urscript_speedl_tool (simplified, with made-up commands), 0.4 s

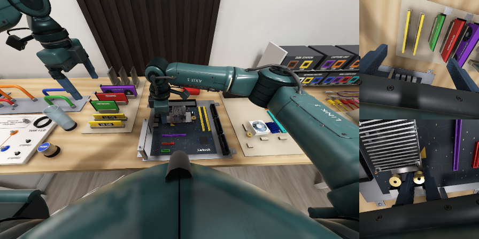R -64 382 328, 0 100 0, 10 0 -99, 19. L -318 235 354, 0 100 0, -3 0 100, 110. Base. Head 0 50. Camera 427, 0 77 64, 100 0 0

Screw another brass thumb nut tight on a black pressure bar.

right: speedl(in_tool([0.000, -0.001, 0.000, 0.00, 0.00, -0.03]), a=5)
right: rq_move(177)
left: speedl(in_tool([0.000, 0.000, 0.000, 0.00, 0.00, 0.00]), a=5)
left: rq_move(0)
set_base([0.000, 0.000, 0.000])
set_head([0.00, 0.00])
